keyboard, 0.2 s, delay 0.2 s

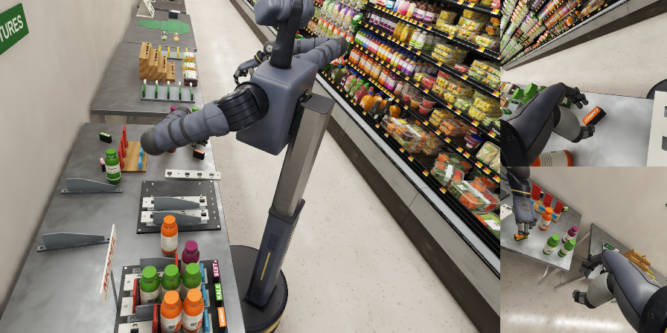R 62 605 1542, 0 100 2, -100 0 3, 38, tips 15 20 124, 24 74 126, 6 73 125, -10 40 66, -22 39 60. L -117 841 1272, 0 100 0, -58 0 -81, 42, tips 15 -18 124, 24 -75 125, 7 -75 125, -10 -41 66, -21 -39 60. Base. Camera 921, 9 59 80, 99 -16 0

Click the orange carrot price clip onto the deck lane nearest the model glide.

L> f4 w1 q3 j1
